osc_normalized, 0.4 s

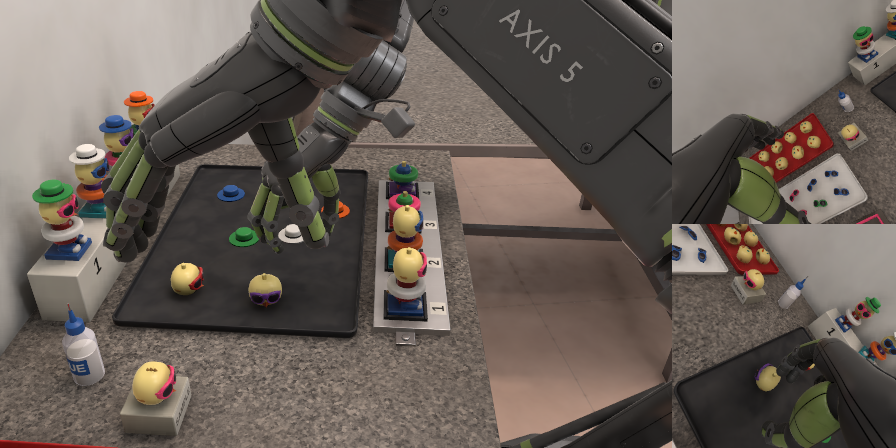R 494 -1 96, -1 0 -100, 88 48 -1, 53, tips 15 13 124, 24 80 125, 7 81 126, -10 41 66, -21 40 60. L 498 309 303, 0 0 -100, -100 0 0, 96, tips 15 12 123, 21 -106 124, 4 -106 125, -13 -107 122, -28 -104 102. Base. Camera 398 653 530, 7 -84 -54, -100 -8 0

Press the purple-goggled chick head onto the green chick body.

[0.252, 0.128, -0.149, 0.001, 0.007, -0.558, -0.10, 0.000, 0.000, 0.000, 0.000, 0.000, 0.000, 0.000, 0.000, 0.000, 0.000, 0.000, 0.000, 0.000, 0.000, 0.000, 0.001, 0.002, -0.001, 0.000, 0.000, 0.000, -1.00, 0.000, 0.000, 0.000, 0.000, 0.000, 0.000, 0.000, 0.000, 0.000, 0.000, 0.000, 0.000, 0.000, 0.000, 0.000, 0.000, 0.000, 0.000]
